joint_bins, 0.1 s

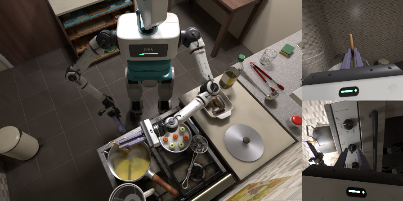R joints 31 52 -105 89 -97 -64 -101, 436 -185 795, 87 49 0, -15 26 -96, 40. L joints 68 20 -73 75 -29 17 -83, 629 -132 1129, 38 -93 2, -93 -38 0, 11. Torso joints 399. Base. Camera 864 13 1978, -48 0 -88, 1 100 -1

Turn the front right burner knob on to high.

128 128 128 128 128 128 129 79 128 128 132 119 128 137 126 1 128 128 128 128
